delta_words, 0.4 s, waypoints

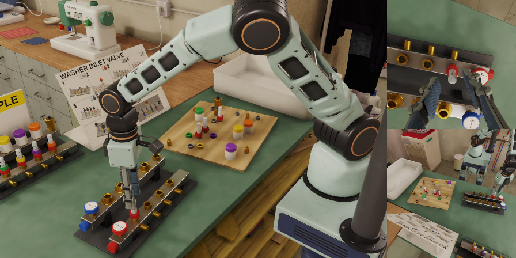R -165 636 725, 0 100 0, -7 0 -100, 42. Base. Camera 765, -1 52 86, 100 1 0

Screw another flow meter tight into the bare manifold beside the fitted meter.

R right 26 up 34 away 57 ccw 18
